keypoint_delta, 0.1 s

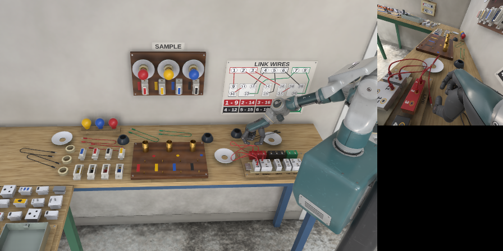R 331 1032 1149, -7 93 -37, -100 -4 9, 9, tips 18 30 106, 18 64 108, 6 43 74, -10 40 66, -21 39 60. Base. Camera 1916, 2 63 78, 100 -3 0

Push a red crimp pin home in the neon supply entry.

R506518504507489476490488477t499494500i499505500m500501501r500500499l500500500 B500500500
